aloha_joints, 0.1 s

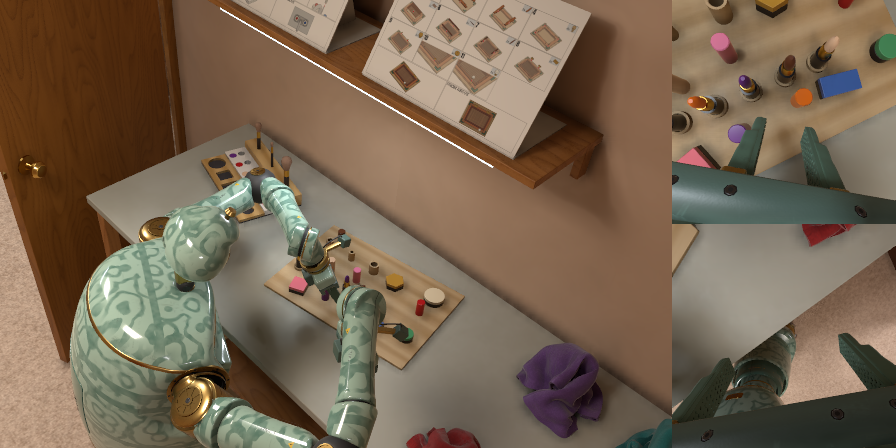R joints 136 54 -91 118 -108 129 -159, 417 -232 199, 0 0 -100, 0 -100 0, 110. L joints 104 34 -80 123 111 -119 -56, 501 103 81, 42 -2 -91, -6 -100 0, 38. Torso joints 206. Base. Camera 25 -1054 1413, 28 70 -66, 94 -33 5
[1.809, 0.589, -1.390, 2.153, 1.929, -2.080, -0.985, 0.34, 2.371, 0.947, -1.583, 2.064, -1.882, 2.248, -2.778, 1.00, 0.206, 0.000, 0.000, 0.000]

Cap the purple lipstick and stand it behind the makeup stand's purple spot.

[1.829, 0.611, -1.380, 2.162, 1.955, -2.081, -0.990, 0.34, 2.371, 0.947, -1.582, 2.064, -1.881, 2.248, -2.777, 1.00, 0.206, 0.000, 0.000, 0.000]
